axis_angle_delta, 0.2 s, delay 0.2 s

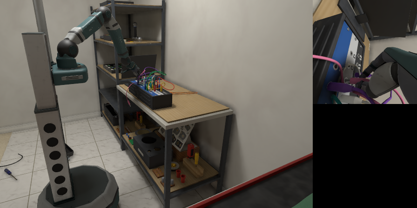R 615 252 933, 52 -23 -82, 49 87 7, 0, tips 15 36 123, 16 57 126, 6 45 63. Base. Camera 2 -1338 1339, 40 85 -35, 91 -42 0

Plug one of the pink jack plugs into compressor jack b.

position: 0.1 0.0 0.0; rotation: 0.62 -0.66 0.43 0.2; gripper: 0.7; thumb: 0.0 -0.5 0.1; index: -0.1 0.7 0.0; middle: 0.0 -0.1 1.0
base: 0.0 0.0 0.0
